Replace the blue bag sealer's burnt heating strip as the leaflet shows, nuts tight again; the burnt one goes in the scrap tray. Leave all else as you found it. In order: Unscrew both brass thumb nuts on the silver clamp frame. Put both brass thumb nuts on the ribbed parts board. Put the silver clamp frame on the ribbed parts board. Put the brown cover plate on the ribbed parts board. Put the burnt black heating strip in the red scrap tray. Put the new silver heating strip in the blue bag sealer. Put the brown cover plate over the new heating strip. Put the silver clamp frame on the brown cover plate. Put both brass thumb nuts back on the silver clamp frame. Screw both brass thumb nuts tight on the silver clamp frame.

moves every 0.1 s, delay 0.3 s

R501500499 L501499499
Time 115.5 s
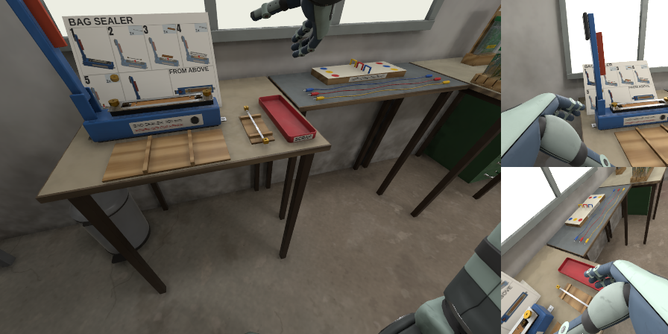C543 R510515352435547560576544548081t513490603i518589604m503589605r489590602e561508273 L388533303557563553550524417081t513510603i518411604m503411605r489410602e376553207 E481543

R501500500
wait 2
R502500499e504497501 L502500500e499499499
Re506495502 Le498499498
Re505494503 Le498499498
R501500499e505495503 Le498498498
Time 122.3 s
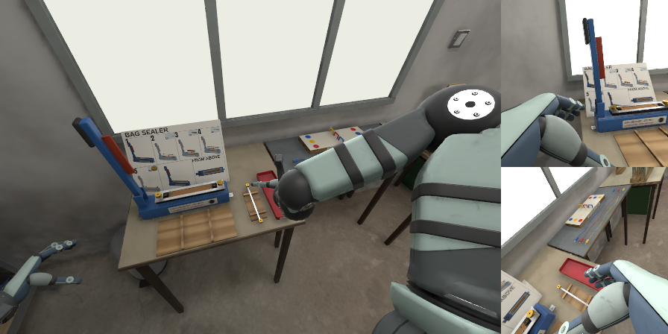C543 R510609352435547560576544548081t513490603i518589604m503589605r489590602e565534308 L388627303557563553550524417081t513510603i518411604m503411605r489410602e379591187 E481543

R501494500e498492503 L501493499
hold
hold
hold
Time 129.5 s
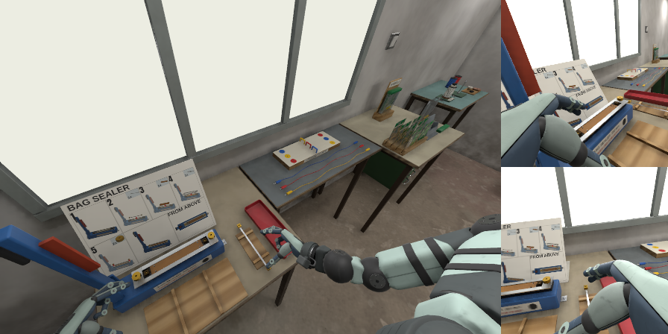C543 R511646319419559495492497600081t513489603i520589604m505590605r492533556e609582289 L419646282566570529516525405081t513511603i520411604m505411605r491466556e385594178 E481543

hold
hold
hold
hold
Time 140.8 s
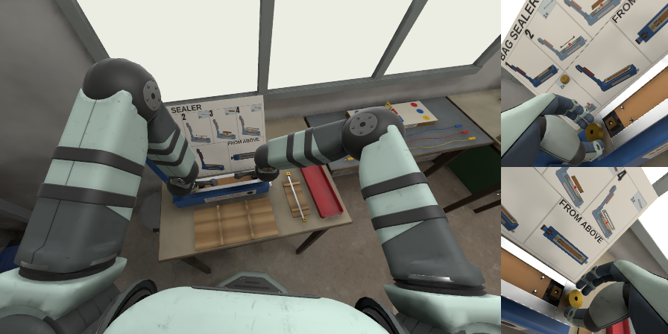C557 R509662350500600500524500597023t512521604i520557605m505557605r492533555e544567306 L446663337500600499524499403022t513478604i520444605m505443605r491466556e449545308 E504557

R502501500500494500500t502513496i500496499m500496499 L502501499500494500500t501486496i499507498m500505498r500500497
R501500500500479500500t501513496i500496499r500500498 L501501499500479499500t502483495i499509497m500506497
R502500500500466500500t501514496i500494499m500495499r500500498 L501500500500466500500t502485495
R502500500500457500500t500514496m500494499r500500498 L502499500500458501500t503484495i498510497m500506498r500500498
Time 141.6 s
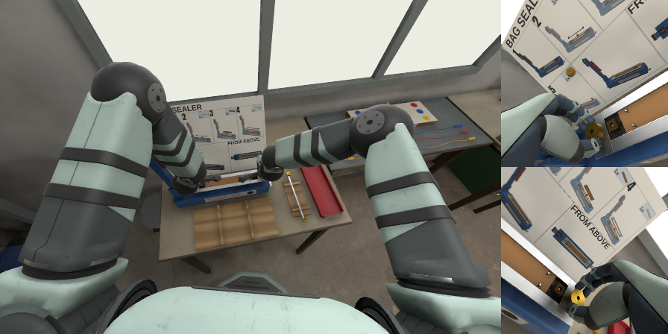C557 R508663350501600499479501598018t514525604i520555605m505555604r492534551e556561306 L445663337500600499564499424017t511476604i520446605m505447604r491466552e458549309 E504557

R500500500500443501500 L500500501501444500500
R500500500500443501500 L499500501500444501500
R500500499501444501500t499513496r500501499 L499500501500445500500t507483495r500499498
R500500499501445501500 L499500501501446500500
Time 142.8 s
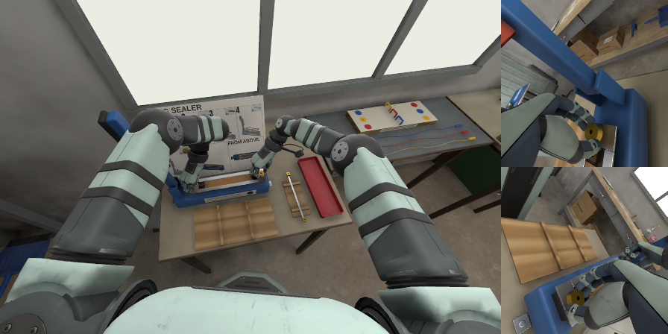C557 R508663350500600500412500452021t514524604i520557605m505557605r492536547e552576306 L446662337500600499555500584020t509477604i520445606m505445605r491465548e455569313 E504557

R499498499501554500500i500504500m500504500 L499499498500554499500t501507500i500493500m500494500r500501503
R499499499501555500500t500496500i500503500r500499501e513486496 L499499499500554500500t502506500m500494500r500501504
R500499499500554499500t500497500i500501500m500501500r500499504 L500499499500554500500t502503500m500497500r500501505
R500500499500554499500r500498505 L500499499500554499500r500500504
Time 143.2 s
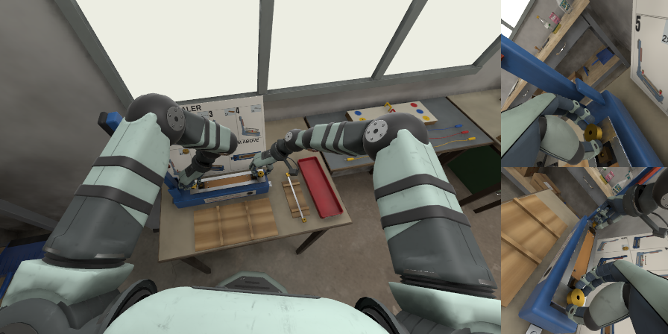C557 R508663350500600499404500527026t513521604i520560605m505560605r492536547e561563305 L445663337500600500598500521025t510480604i520443606m505442605r491465549e458558311 E504557

R499499500500554499500t499498500r500499505e479506504 L500500499500554499500t501499500r500500503
R498500500500554499500t499501500m500499500r500499505 L499500499500553499500t501498501i500503500
R498500501501547499500t499505500i500496500m500495500 L499499500501546499500t501494501i500507500m500504501
R498500500501541499500t500508500i500492500m500492500r500500502 L499499500501541499500t500491500m500508500
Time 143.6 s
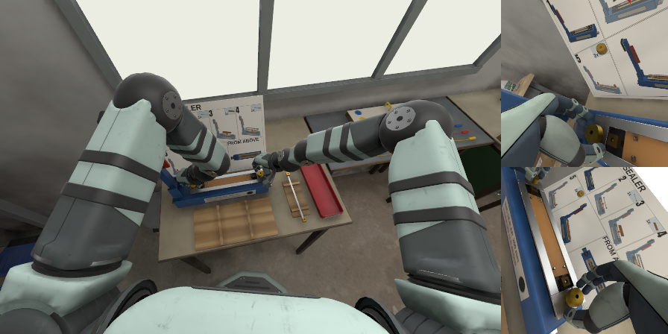C557 R508663349500600499455501589031t513518604i520561605m505562605r492534551e558561305 L445662337500600499581500442034t512484604i520438606m505438605r491466554e458549309 E504557

R499500499500536500500t500503500i500491500m500496500 L500500499500535500500t500494499i500507499m500510500
R500500499500521500500t500498500i500496500m500495500 L500499499501520500500t500495500i500505500m500505500
R500501499t501500500i500501500m500500501 L501500500t500499500i499502500m500499500
R501502499t502508498i499499499m500497499r500500499 Lt500491498i499504499m500501499r500500499
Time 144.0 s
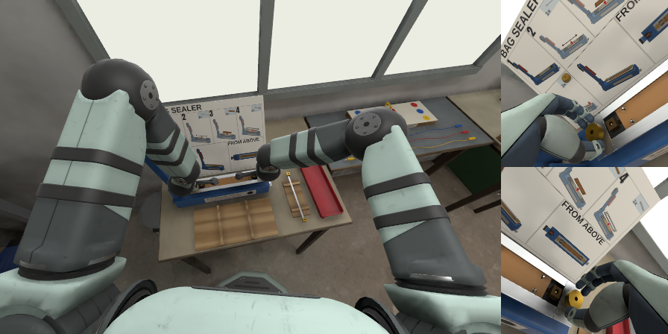C557 R509663350500600500521500598022t512522604i520556605m505556605r492533555e544567306 L446663337500600499526499403022t513478605i520444606m505443605r491466555e448545309 E504557

R502501499500497500500t502513497i499495498m500495497r500500497 L502500500499496500500t501485495i498507497m500504497r500500497
R501500499500482500500t501515496i499494498m500494497 L501501500499482500500t502482494i499509497m500507497
R501500499500468500500t501511498i500495499m500496498 L501500500500468500500
R501499499500460500500r500500498 L502499500501459501500t504483495i499509498r500500498
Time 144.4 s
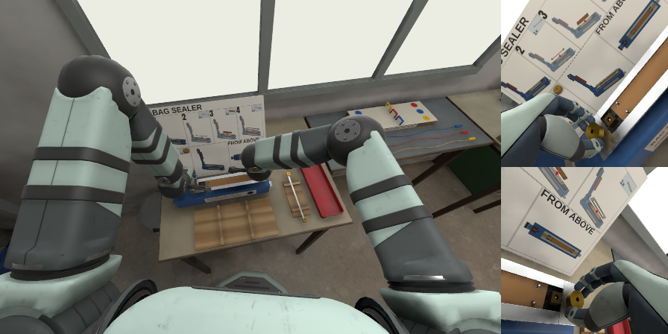C557 R508663350500600500532500595020t513522604i520555605m505554605r492534555e543568306 L446663337500600500516500401019t512477605i520445606m505445605r491466555e446545309 E504557

R501500499500453501500i499495499r500500498e537488497 L501499501501452501500m499506498r500500498
R500500499500447501500t500512496i499493498m499495498r500500498 L500499501501447501500i498509497r500500498
R500499499500445501500t500513496i499492498m499494498r500500498 L500500501501445501500
R500499499500445501500t499514496m500493498r500500498 L499500501501444501500t506482494m500506498r500499498
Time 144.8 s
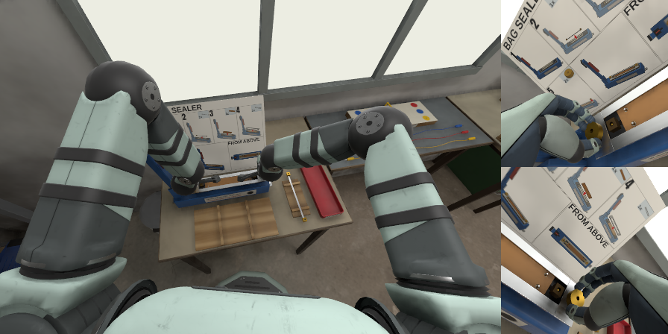C557 R508663350500600500483500598018t513523604i520555605m506554604r492534552e556562306 L445663337500600499561499421017t510476604i521446605m505446604r491466552e456549309 E504557

R500500499501444501500r500501498 L499499500500444500500
R500500498501444500500 L499499500500445500500
R500500498500445500500 L499500500501445501500r500499498
R500500498499446500500 L499500500501445501500
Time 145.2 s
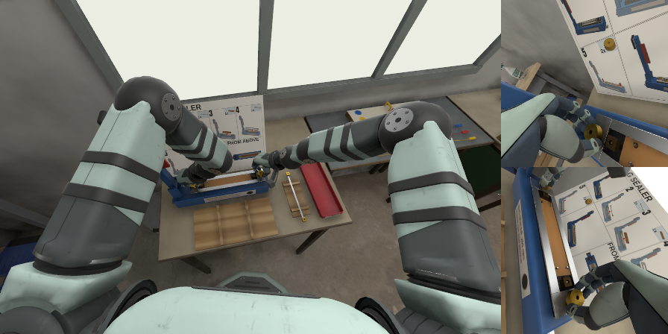C557 R508663350500600500416500554018t513524604i520555605m505554605r492534549e561562305 L445663337500600500600500492017t511476604i520447605m504446604r491465549e457557311 E504557

R501500499500447500500t501513496i498491497r500501499 L499499500501447500500
R501500498500454499500e473543497 L499499499501454500500
R501500498500474499500 L499500499500473500500
L499500499500491500500
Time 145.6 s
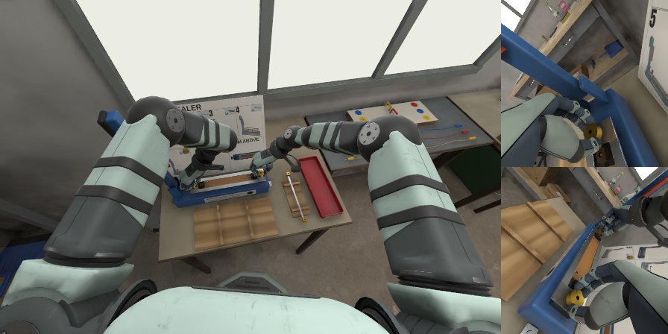C557 R508663350499600500404500473018t512525604i520555605m506554605r492535548e552575306 L446663337499600500573501568017t511475604i520446605m504446605r491464547e455568313 E504557

Lt505484495m500508497
hold
Rt500509497i499494498m500495498 L499499499t503489497i499507498m500506498
R502499498t500503500i500498500m500498500 Lt501497500i500502500m500502500
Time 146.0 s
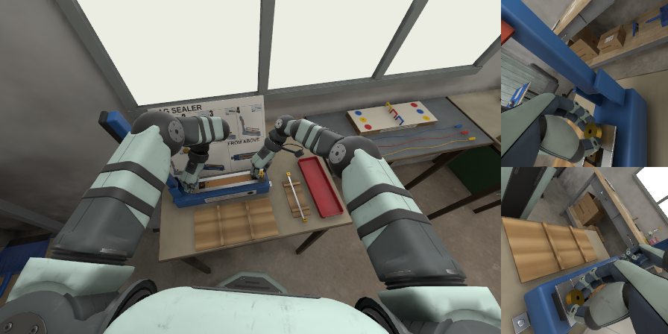C557 R508663350500600500418500443018t512525604i520555605m506554605r492535547e548582306 L446663337500600500547501588017t512475604i520446605m504445605r491464547e454572313 E504557

R502498498500505500500t500499500i500501500m500501500 L499498499501504500500t500501500i500499500m500499500
R501499498500523500500 L499498499500522500500e507488500
R501499498500540500500t500499500i500501500 L499499499500539500500i500499500m500499500
R501498498500550500500i500501500m500501500 L501498499500548500500t500501500i500499500m500499500
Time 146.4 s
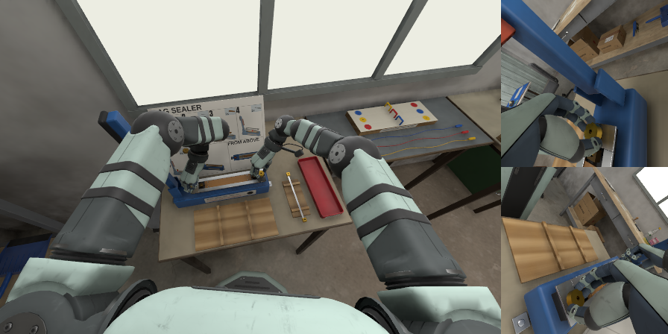C557 R508663350500600500417500444019t512524604i520556605m506555606r492535547e548580306 L446663337500600500547500588018t511476604i521446605m504445605r491464547e454572313 E504557

R500498498500554500500t500497500i500503500m500503500 L501498498500553499500t500503500i500496500m500497500
R500498498499555500500t501495500i500505500m500506500r500499503 L500499498500555500500t500506500i500494500m501494500r500501503
R499498498499555500500t501495500r500499504 L500499498500554500500i500494500r500502505
R499499499500555499500i500502500r500499505 L500499499500554500500m501497500r500502505
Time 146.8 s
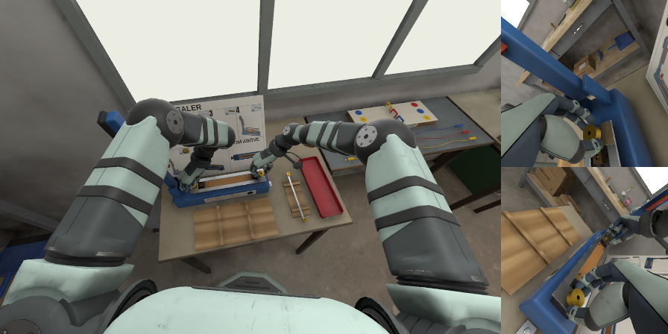C557 R508663350500600500400500502022t512522604i520558605m506557606r492535547e560566305 L445662337500600500589500545022t512478604i520444605m504443605r491464547e457561311 E504557

R499499500501554499500r500499505 L500499499500554499500r500501505
R499500500501554499500 L499500499500554499500
R499500500500554499500t500501501i500499500m500498500r500500503 L499500499500553499500t501498500i499501500m500501500r500500503e491488498
R498499500500549499500t500504501i500496500m500495500 L499499500500548499500t501495500i499505500m500505500
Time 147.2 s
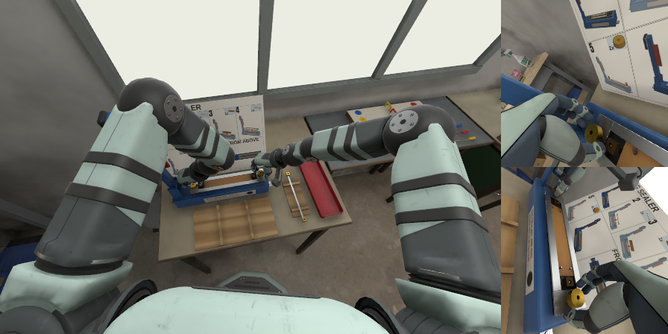C557 R508663349500600499435501576032t513518604i520562605m506563606r492534552e562561305 L445662337500600500593500464033t512483604i520438605m505438605r491466552e459551309 E504557

R499499501501542499500t500508500i500492500m500492500 L499499500500541499500t500492500i500508500m500508500
R499500500501537499500t500506500i500495500m500494500 L500500499501537500500t500496500i500505500m500505500
R500501499500523500500t500503500i500495500m500494500 L500499500501523500500t500497500i500505500m500505500
R500501499500509500500t501502499i500499499m500499499 L501499500t500499500i500502500m500501500
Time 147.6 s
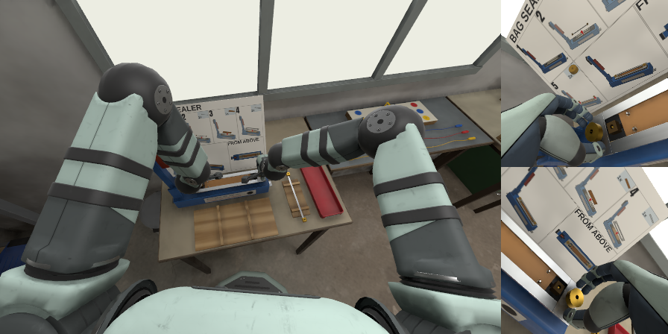C557 R508663350500600500505500600028t513519605i520560605m506559606r492534555e548566306 L446663337500600499542499409027t513480604i520441605m505440605r491467556e452546309 E504557

Rt501509498i500497499m499497498r500500499 L502500500500501500500t501492498i499505499m500503499r500500498
R501501499500498500500t502515495i499495498m499495497r500500497 L502500500500499500500t501485495i499507497m500505497
R501500499500485500500t502518494i499493498m499493497 L501501499500486500500t502484495i499508497m500506497r500500497
R501500499500470500500t502516495 L501500500500470500500t502484495i499509497m500507497
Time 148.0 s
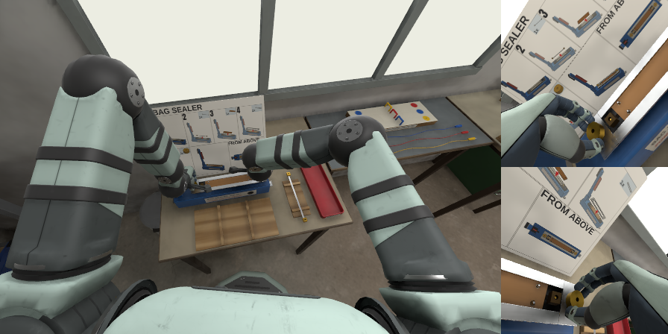C557 R509663350500600500533500594021t512522605i520555605m506555605r492534556e543569306 L446663337500600500515500401021t513478605i520444606m505446605r491467556e448545309 E504557

R502500500500461500500i499492498m500493498r500500498e537487499 L501499500500460500500r500500498
R502499499500454500500r500500498 L501499501501453501500m499506498r500500498
R501499499500448501500r500500498 L501499501501447501500r500500498
R500500499500445501500 L500499501501445501500
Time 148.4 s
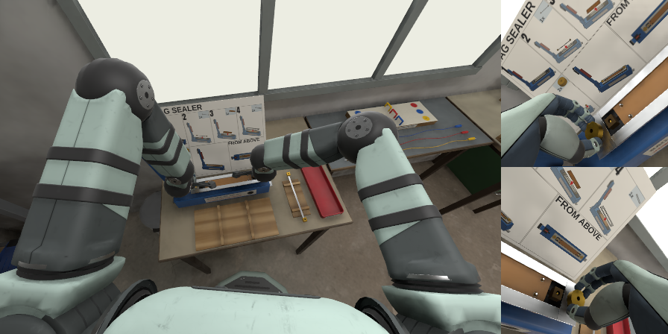C557 R509663350500600500503500600017t512524604i520555605m504554604r492534553e553564306 L446663337500600499543499410017t511476604i520446605m506447604r491466553e455548309 E504557

R500500499500444501500t499515496i499491498r500500498 L500500500501444501500t506484495r500500498
R500499499500444501500 L499500500501444501500
R500500499500444501500 L499500501500445500500
R500500499501444500500i498491497r500501498 L499500501500445500500t507484495r500499498
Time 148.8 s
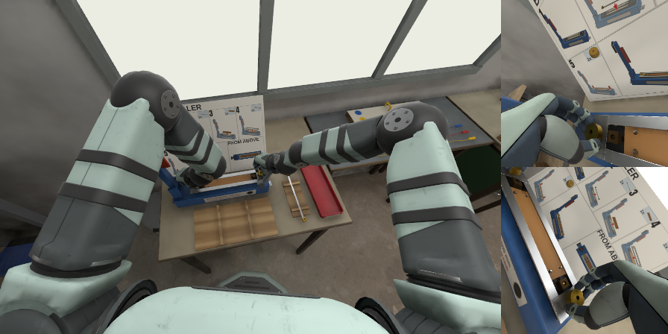C557 R508663350500600500432500573017t513525604i520555605m505553605r492534551e562561305 L445663337500600500594500467017t509476604i520446605m505447604r492466550e459554310 E504557

R500500499501445500500 L499500500501445500500
R500501499500447500500 L499500500501446500500
R501500499500451499500t499511497i499493498m500494498 L499500500500451500500t505487496i499507498m500505498
R501499498500469499500t500504499i500497499m500498499e479531498 L499499500500469500500t502495499i499503499m500502499
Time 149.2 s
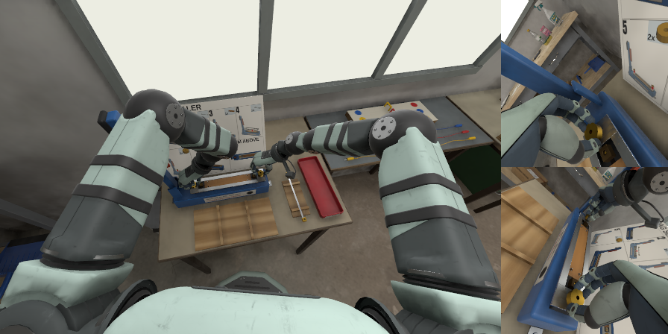C557 R508663350500600501400500498017t513525604i520555605m505554605r492535548e556570306 L446663337500600500588500548017t510476604i520446605m505447604r491466548e456564313 E504557

R501499498499491500500t500499500i500499500m500499500 L499498500501490500500t499500500i500501500m500499500r500500501
R501499498499517500500i500501500m500501500r500500501 L499498499501515500500t500501500i499500500
R501499498500537499500t500499500 L499499499500536500500t500501500i500500499e514481497
R501499498500548500500i500501500m500501500 L500498499500548500500t501501500i500499500m500500499
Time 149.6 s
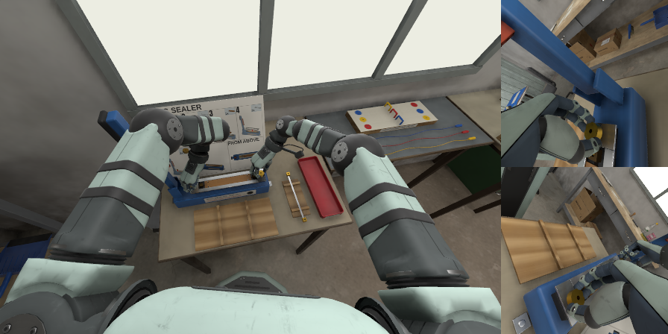C557 R508662350500600500417500444018t513525604i521556605m504555605r492535548e549581306 L446662337500600500548500588018t510476604i520445605m504445605r491465548e454571313 E504557

R501498498500553500500t500498500i500503500m500502500 L500498499500553500500t500503500i500497500m500498500
R500498498500554500500t500494500i499507500m500506499r500499502 L500499498500553500500t500506500i500494501m500495500r500501501
R499499499500554500500i499507500m501507499r500499504 L500499499500554500500t501506500i500495500m501494500r500501504
R499499499500554499500i499503500m501504500r500499505 L500499499500554500500t502504500m501496500r500501505
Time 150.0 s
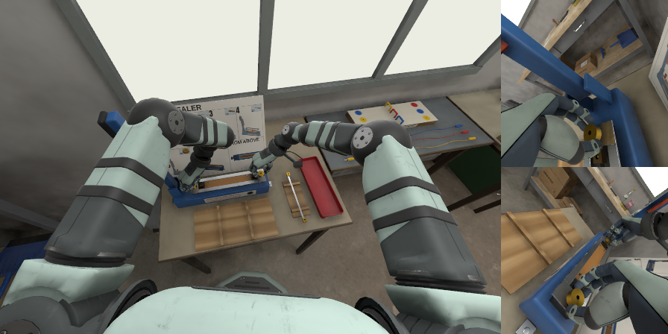C557 R508663350500600500400500498022t513523604i521557605m504557606r492535548e559566305 L445662337500600500588500548022t511478604i520444605m504444605r491465548e458560311 E504557

R499499500500555499500t500498500i500499500r500500504 L500500499500554499500r500500505
R499500499500555499500r500500503 L499500499500554499500i500499500
R499500500501554499500t500501500i500499500r500500502 L499499499500554499500t501500501m500499501r500500502
R498499500501550499500t500505500i500497500m500496500e466517505 L499499499501550499500t500496501i500503501m500503501r500500501
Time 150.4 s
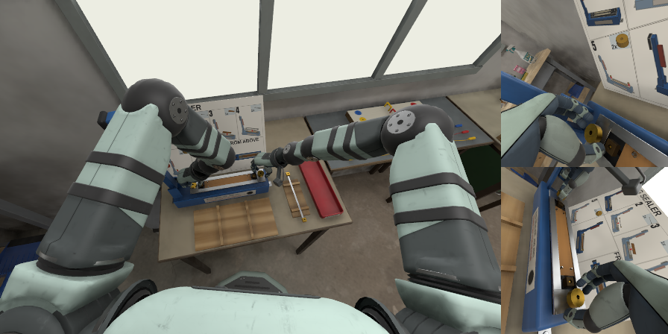C557 R508663349500600499432501573033t512517604i520564605m505563605r492534553e561560304 L445662337500600499595500467033t512484604i520439605m505438605r492467553e461551309 E504557

R498499500501543499500i500493500m500493500 L499499499501542499500t500493500i500507500m500507500
R499500500500538499500t500505500i500495500m500493500 L500500500500538500500t500492500i500508500m500507500
R500501500500527500500t500504500i500494500m500495500 L501499500500526500500t500495500i500506500m500506500
Rt501500500m500497500 L500499500501510500500t500499500i500504500m500505500
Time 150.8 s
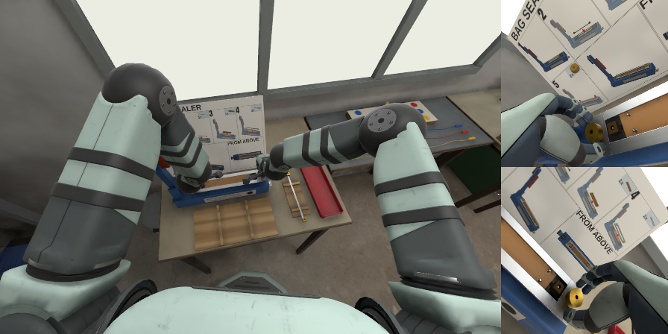C557 R508662350500600500502500600029t512520604i520561605m505561605r492534555e549565306 L446663337500600499544499410030t513482605i520440606m505439606r492467555e455546308 E504557

R501501499t501505499i500498499m500498499 L501500500t500495499i499503499m500502499
Rt501511497i499496498m500496498r500500498 Lt501488497i499505498m500503498r500500498
R501501499500488500500t502517495i499493498m500494497 L502501499499488500500t502483494i499507497m500505497
R501500499500472500500r500500497 L501500499500472500500t502487496i499506498m500504498r500500497
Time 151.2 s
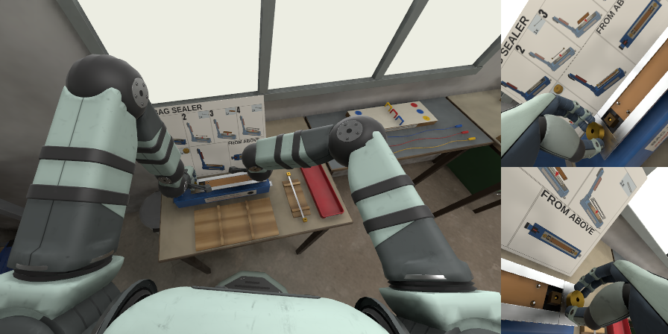C557 R509663350500600500533500594021t512521605i520554606m505555606r492534555e544569306 L446663337500600500515500401020t513478605i520445606m505446606r492467555e450545308 E504557

R502499499500463500500t501516495i499493498m499493497 L502499500501463500500
R502500499500456500500r500500498 L502499501501455500500t503487496i498507498r500500498
R501500499500449500500i499492498m500493498r500500498 L501500501500448501500t503485496m499506498r500500498
R501499499500445501500r500500498 L500499501500445501500t504485496i499507498r500500498
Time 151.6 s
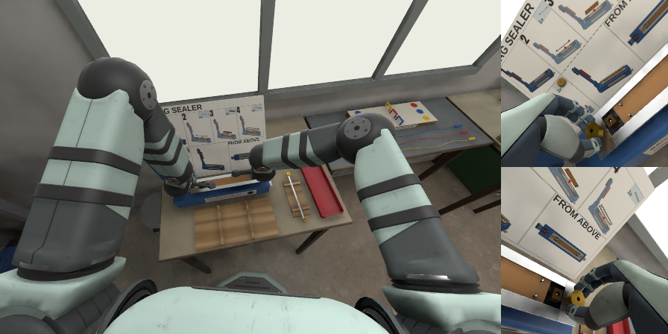C557 R509663350500600500506500600018t513524604i520554605m505554605r492534553e552564306 L446663337500600499541499409018t512476604i520446605m506446604r492466553e456547309 E504557

R501499499500444501500e520504498 L500499501501444501500m500505498r500500498
R500500499500444501500i498491497m500492497r500500498 L500500501501444501500r500499498
R500500499500445501500 L499499501501444501500
R500500499500445500500 L499499501501444500500
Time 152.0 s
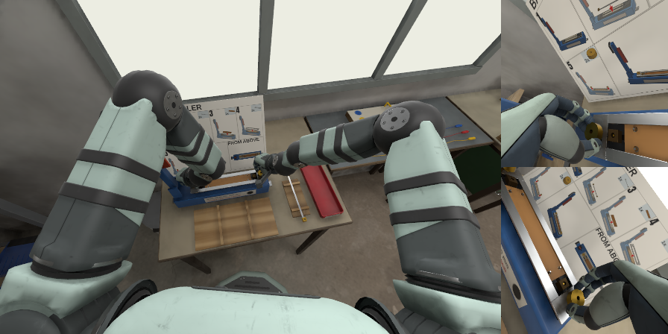C557 R508663350500600500435500576017t513525604i521555605m505554605r492534550e562561305 L445663337500600499593499463018t511476604i520446605m505447604r492466550e460553310 E504557

R500500499500445500500t500514496r500501498 L499500501501445500500t506485496r500499498
R501500499500447500500 L499500501501447500500
R501500499500449500500 L499500500501449500500
R501500498500464499500e475536498 L499500500500464500500
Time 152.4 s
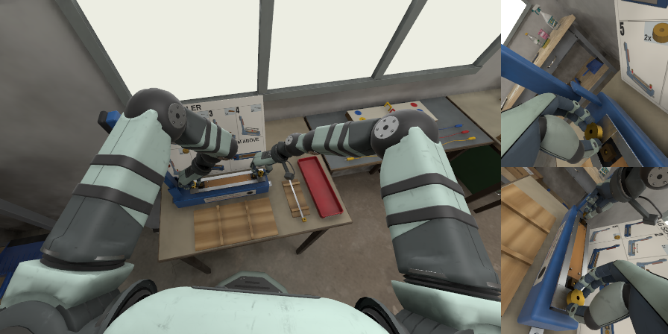C557 R508663350500600500400500503017t513525604i520554605m505554605r492534549e556569306 L446663337500600500589500545017t510476604i520446605m505446605r491465549e457564312 E504557

R501500498500486499500t499514496r499501500 L498500500500485500500
R501500498500498500500
Lt507486496i499508498m499507498r500499500
Rt501513496i499493498m500492497 Lt506488496m499506498
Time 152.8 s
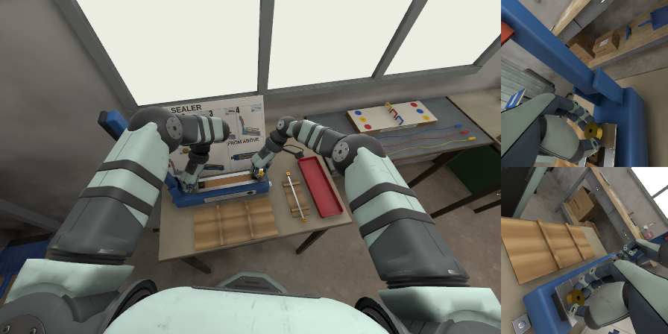C557 R508663350500600500417500444017t513525604i520554605m505554605r492535547e548581306 L446663337501600499548500588017t511475604i520445605m505445605r491465547e454571313 E504557

R501499499t501505499i499497499m500496499 L498499500t502494499i499504499m500503499
Rt501500500i500501500m500499500 Lt499500500i500500499m501500500r500501500
R501499499500515499500t500499500m500501500 L498498500500514500500t499501500i500499500m501499500
R500499499500535499500t500499500 L498498500500533500500m500499500
